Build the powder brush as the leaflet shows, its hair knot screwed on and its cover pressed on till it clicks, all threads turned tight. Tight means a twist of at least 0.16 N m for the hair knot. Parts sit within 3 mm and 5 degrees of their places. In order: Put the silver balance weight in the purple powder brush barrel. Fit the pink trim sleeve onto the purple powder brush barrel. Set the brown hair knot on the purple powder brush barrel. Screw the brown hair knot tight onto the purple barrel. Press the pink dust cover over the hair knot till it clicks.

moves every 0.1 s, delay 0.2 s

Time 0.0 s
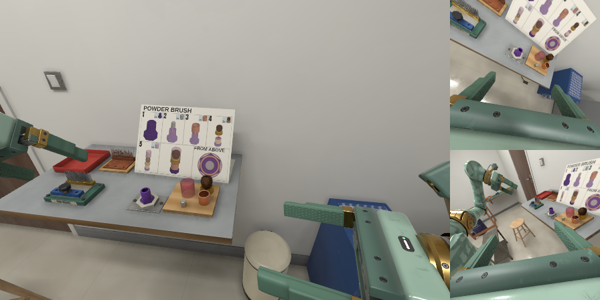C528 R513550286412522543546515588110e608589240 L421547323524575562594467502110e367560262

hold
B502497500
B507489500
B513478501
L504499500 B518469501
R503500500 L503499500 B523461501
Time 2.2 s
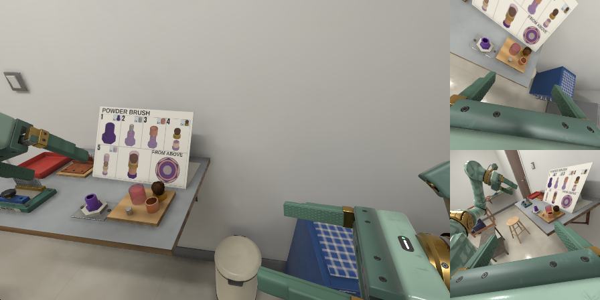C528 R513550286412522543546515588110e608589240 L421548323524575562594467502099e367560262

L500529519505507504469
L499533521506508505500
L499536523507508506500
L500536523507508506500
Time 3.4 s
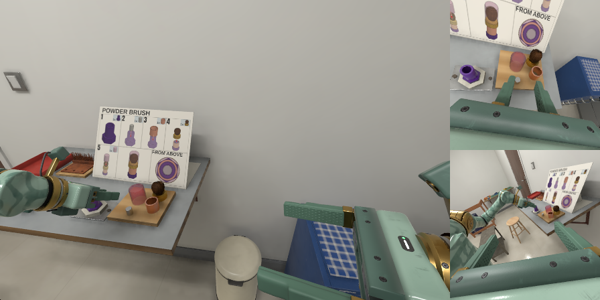C528 R513550286412522543546515588110e608589240 L421589351531563571593493465039e371579252

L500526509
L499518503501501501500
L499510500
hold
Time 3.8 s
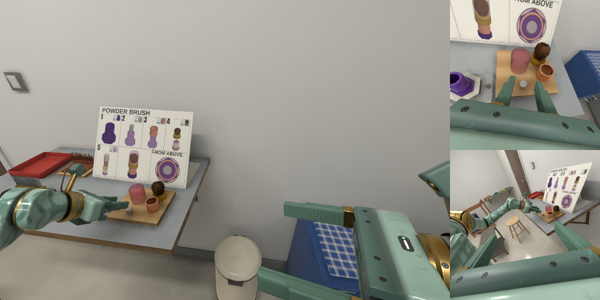C528 R513550286412522543546515588110e608589240 L422602357534560572591499458039e374584252

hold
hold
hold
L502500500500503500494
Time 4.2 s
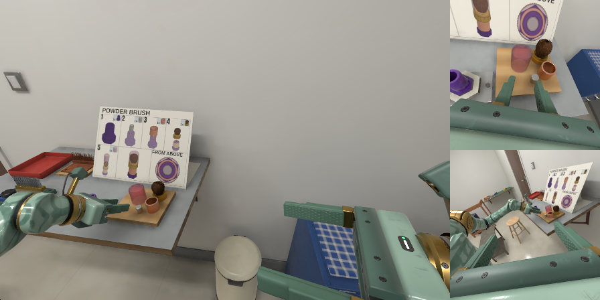C528 R513550286412522543546515588110e608589240 L421603357534560572591500458039e374585251

L504500501500507500500
L506500503500512500500
L507500503501515499500
L507500503501516499500
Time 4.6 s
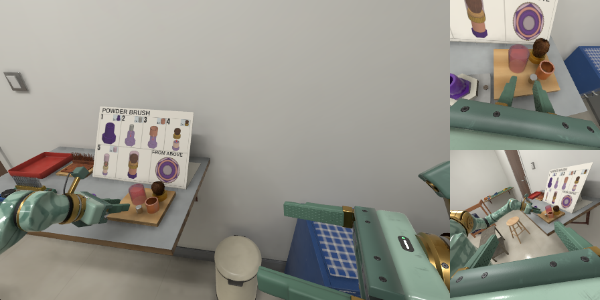C528 R513550286412522543546515588110e608589240 L423604358541560568586500449033e373583253

L507500503500516499500
L508500503500516500500
L508501502501517500500
L507502501501516499500
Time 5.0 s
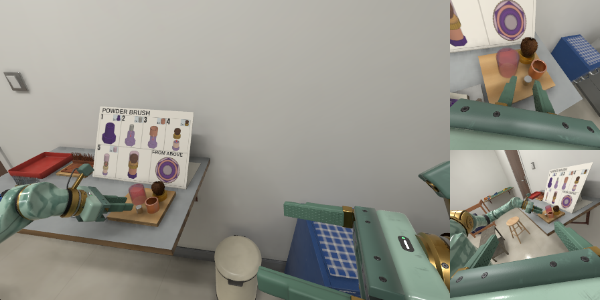C528 R513550286412522543546515588110e608589240 L426604359555560559573500432033e372579257

L506503501500514499500
L508507504500509500500
L509512506500504500500
L508513505
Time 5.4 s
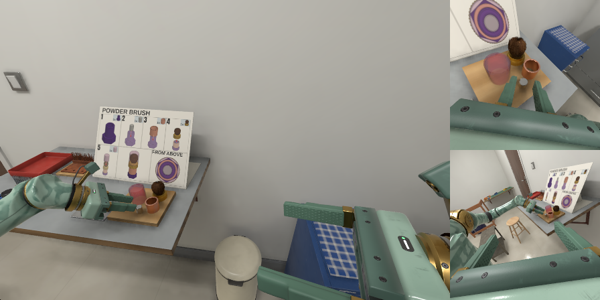C528 R513550286412522543546515588110e608589240 L429605360567559546557500418033e373576264

L506511503
L503506501
L501502500
hold
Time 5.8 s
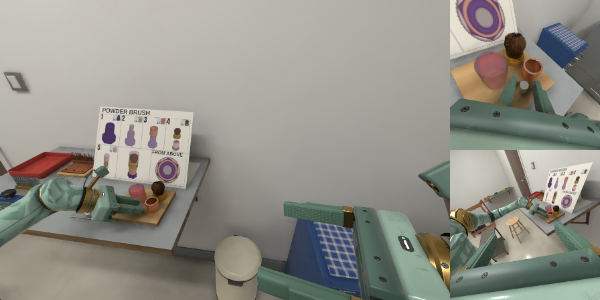C528 R513550286412522543546515588110e608589240 L432610362568559544555500416033e375578267

hold
L500499499500501500483
hold
hold
hold
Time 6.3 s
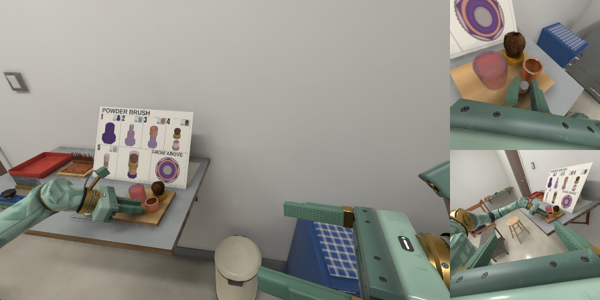C528 R513550286412522543546515588110e608589240 L432611362568559544554500416018e375579267

L500498500500499500500
L499491501500496500500
L498482502501492500500
L496471502501487500500
L494464503500483500500
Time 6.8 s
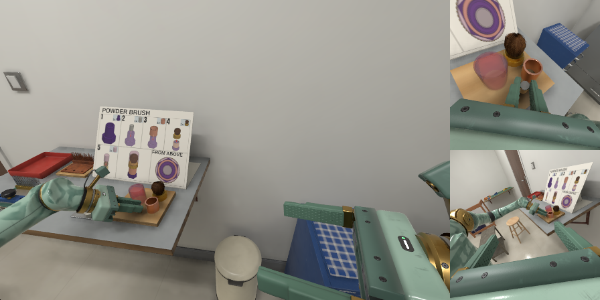C528 R513550286412522543546515588110e608589240 L432609362567559545556499417018e374578267

L486465505500482500500
L476470506500481500500
L466479507500481500500
L462489507500482500500
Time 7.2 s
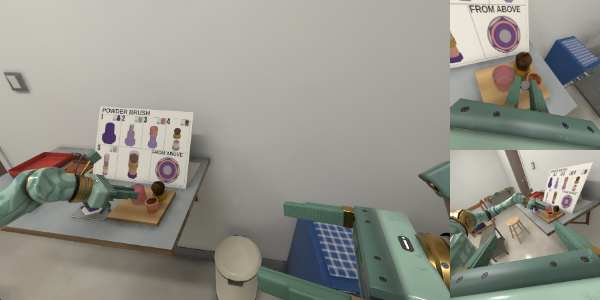C528 R513550286412522542546515588110e608589240 L427594364552559562576500435018e370572263

L463498506500483500500
L468504505500485500500
L480508503500489501500
L491511501500492500500
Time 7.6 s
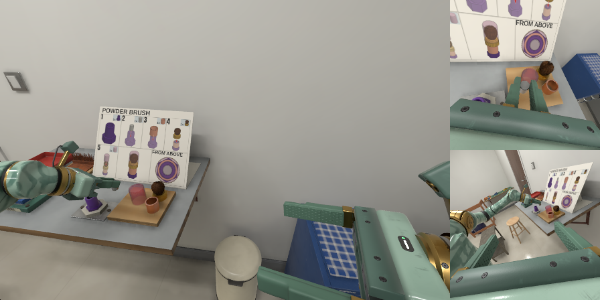C528 R513550286412522543546515588110e608589240 L412590367535559573590500457018e370574259

L498507500
L500502500
hold
hold
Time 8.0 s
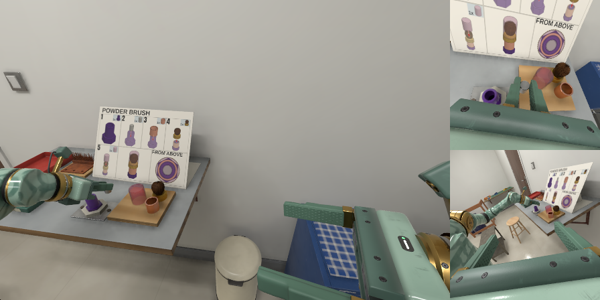C528 R513550286412522543546515588110e608589240 L408594368528559576594500466018e371576258

L490499500
L478499501
L469500501
L465500501
L471504501
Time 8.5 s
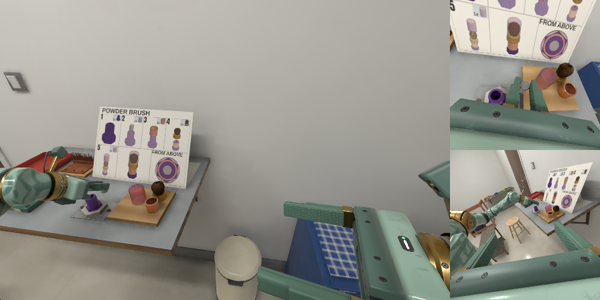C528 R513550286412522543546515588110e608589240 L402594368528559576594500466018e370576256

L481508501
L491510500
L497510500
L500509499
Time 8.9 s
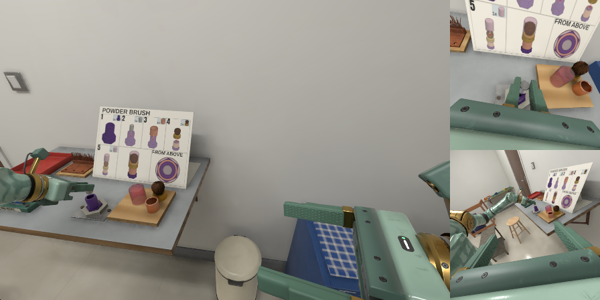C528 R513550286412522543546515588110e608589240 L391596369528558576594499466018e371577255

L501508499
L501508499
L500506500
L500503500
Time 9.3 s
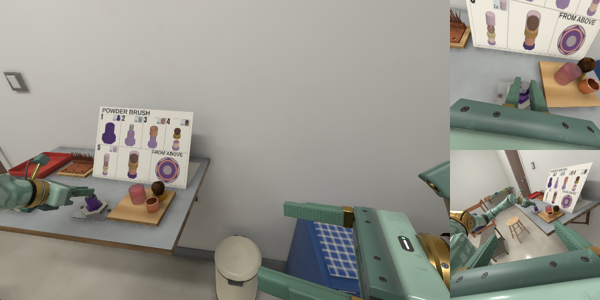C528 R513550286412522543546515588110e608589240 L391600369528559576594499466018e371578255

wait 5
L500499499
hold
hold
hold
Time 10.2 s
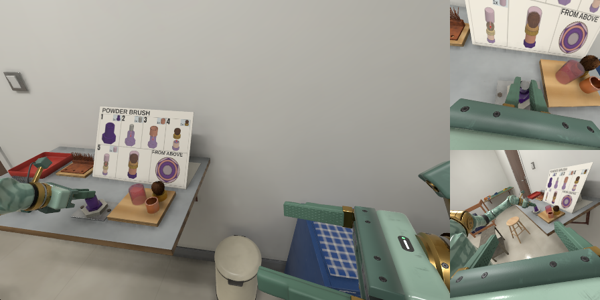C528 R513550286412522543546515588110e608589240 L391602369528558576594500466018e371578254

L500499500500500500536
hold
hold
hold
L502494497
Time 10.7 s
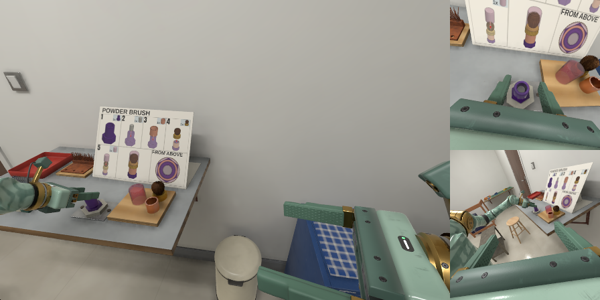C528 R513550286412522543546515588110e608589240 L391602369528559576594500466054e371578255

L505484494500501500500
L517481493
L537488493500502500500
L551496495500503500500
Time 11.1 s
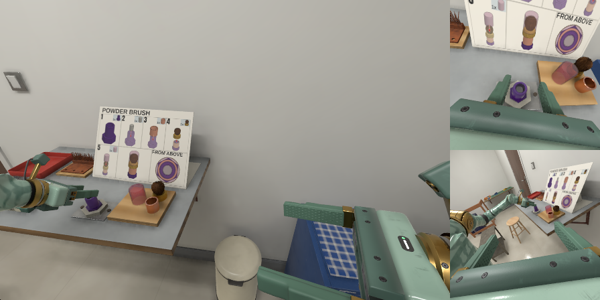C528 R513550286412522543546515588110e608589240 L393598367528559576594500465054e371578254

L556499495500504500500
L556500495500504500500
L556500495500503500500
L553501495500503500500
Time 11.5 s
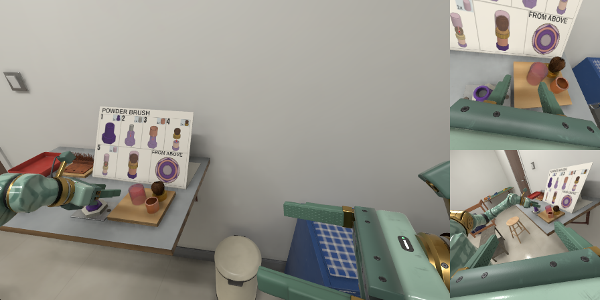C528 R513550286412522543546515588110e608589240 L414596365531559574592500461054e371577256

L550503495500503500500
L537508496500503499500
L520513498
L508513499
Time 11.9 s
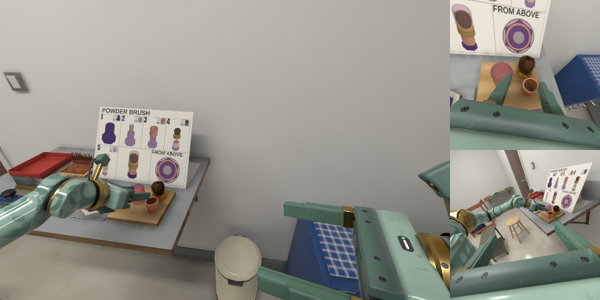C528 R513550286412522543546515588110e608589240 L436597363534559573591501458054e372575265

L502506499500501500500
hold
hold
hold
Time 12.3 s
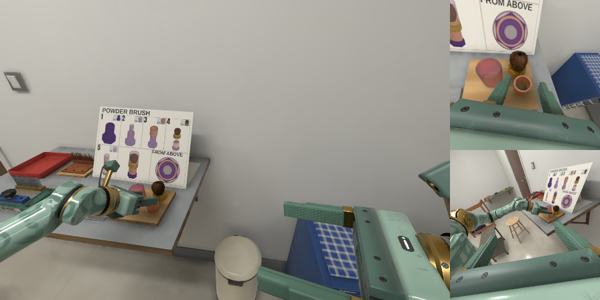C528 R513550286412522543546515588110e608589240 L440601362535559573590500456054e374578267

L501509504
L502517507
L503518508
L503514506
L502507503
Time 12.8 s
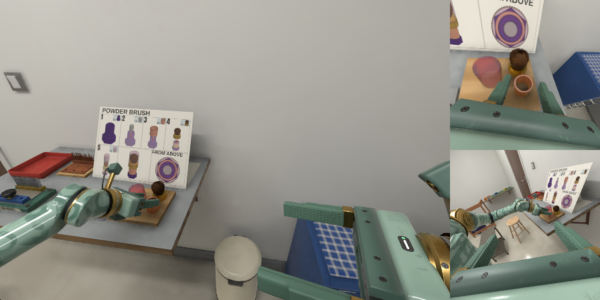C528 R513550286412522543546515588110e608589240 L440605364535559573590500456054e376580267

hold
hold
hold
L500500499500500500482
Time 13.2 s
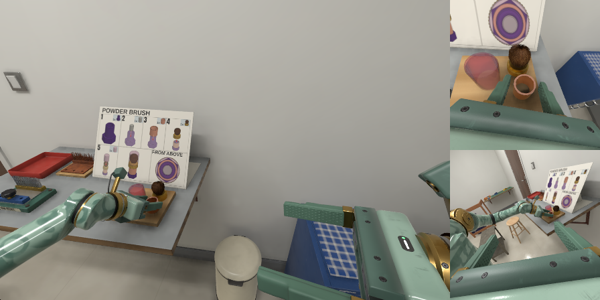C528 R513550286412522543546515588110e608589240 L441609366535559573590500456054e378583268

hold
hold
hold
L499494500500499500500
L499485500500497500500
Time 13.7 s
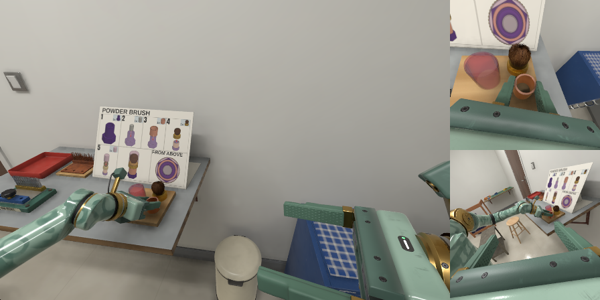C528 R513550286412522543546515588110e608589240 L441609366535559573590500456039e378583268

L497474501501495500500
L494466501501494500500
L486464501500493500500
L474467501500492500500
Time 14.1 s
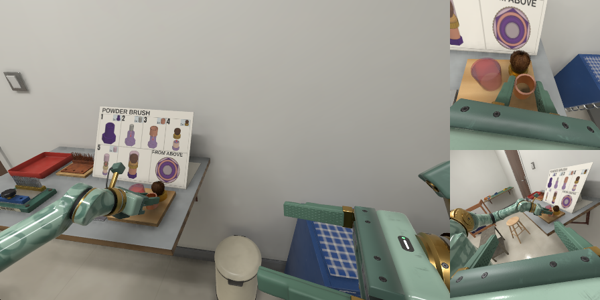C528 R513550286412522543546515588110e608589240 L440603366532559574592500460039e377581269

L464475501500492500500
L457485501500492500500
L455493501500492501500
L459500501500492501500
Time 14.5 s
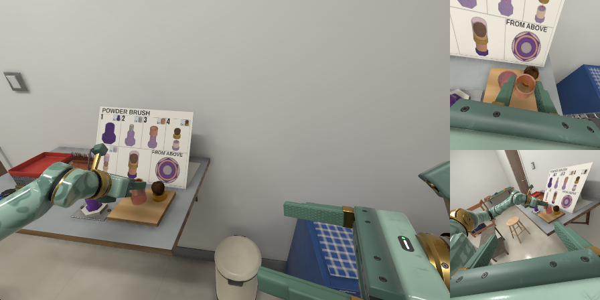C528 R513550286412522543546515588110e608589240 L430590366524559577596500471039e373574268

L471506500500494500500
L485511500500496500500
L495510500500497500500
hold
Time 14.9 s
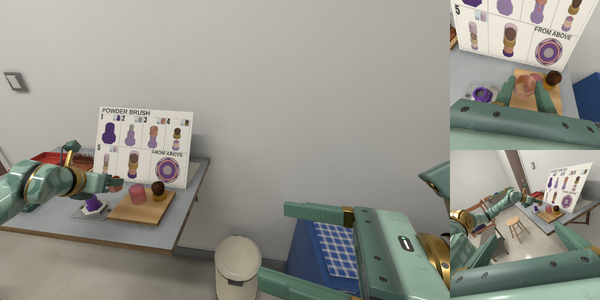C528 R513550286412522543546515588110e608589240 L414589367516559579598500481039e372576261

hold
hold
L489500500
L477500501
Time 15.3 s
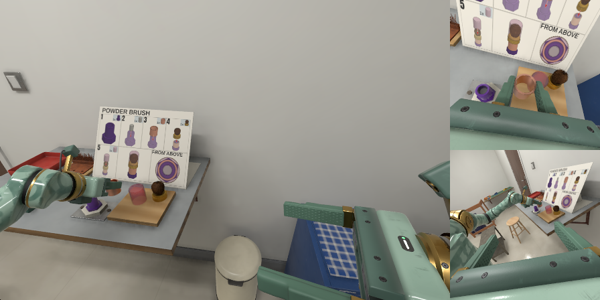C528 R513550286412522543546515588110e608589240 L412592367514559580599500483039e372578260

L467500501
L462500502
L463502502
L468504502
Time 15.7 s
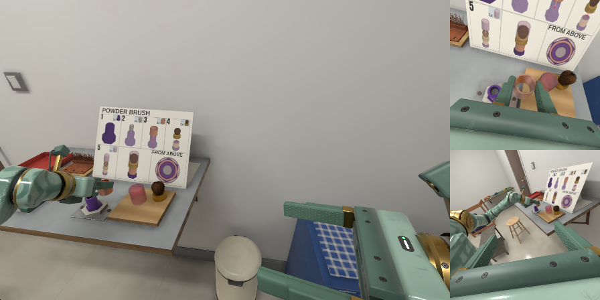C528 R513550286412522543546515588110e608589240 L404592368514559580599500483039e372579257

L480508501
L492511500
L498512499
L500511499
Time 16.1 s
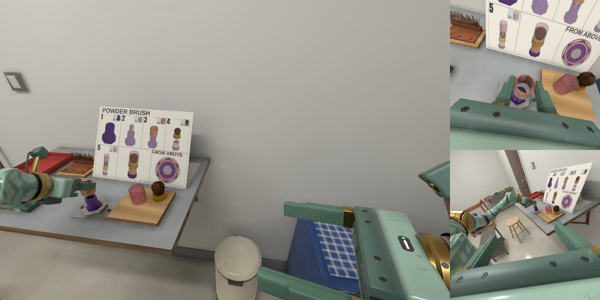C528 R513550286412522543546515588110e608589240 L391595369514559580599499483039e372580254

L500513499
L500515499
L500516500
L500515500
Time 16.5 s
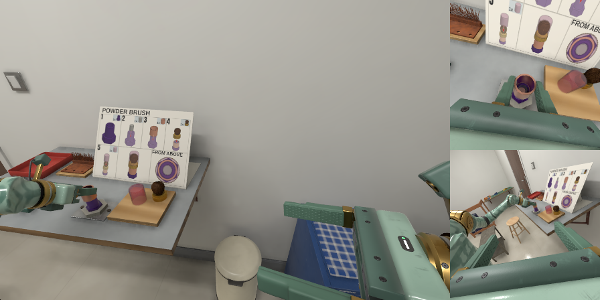C528 R513550286412522543546515588110e608589240 L390600368514559580599500483039e373583253

L500512499
L500509499
L500504499
hold
